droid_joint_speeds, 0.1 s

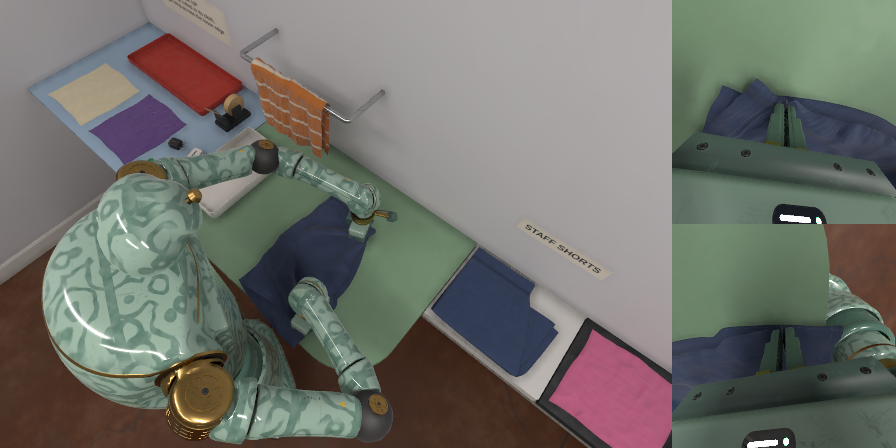R joints 74 30 -100 124 92 -101 7, 317 -88 25, -1 0 -100, -85 -52 1, 7. L joints 78 17 -87 66 101 -92 32, 565 97 27, 2 -3 -100, -72 -70 1, 3. Torso joints 319. Base. Camera 243 -416 1129, 21 46 -86, 91 -42 -1

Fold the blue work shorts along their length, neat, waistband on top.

[0.11, -0.04, 0.04, -0.09, 0.33, -0.02, -0.09, 0.96, 0.00, 0.00, 0.00, -0.01, 0.00, 0.00, -0.01, 0.95, 0.000, 0.000, 0.000, 0.00]
